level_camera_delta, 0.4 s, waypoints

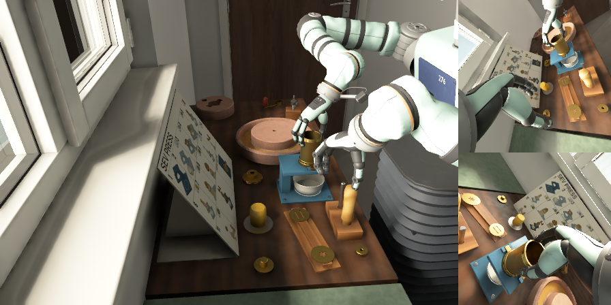R 192 492 862, 2 100 -1, -94 1 -35, 46, tips 8 10 104, 19 68 105, 4 69 105. L 186 410 576, 0 100 0, 60 0 -80, 58, tips 13 -4 105, 18 -74 106, 4 -75 105. Base. Camera 661, -3 52 86, 100 5 0

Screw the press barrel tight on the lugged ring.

R500500501501558501482t512520497i498487499m499492499 L500500500501500500501t500501500i500500500m500500500 B500500500
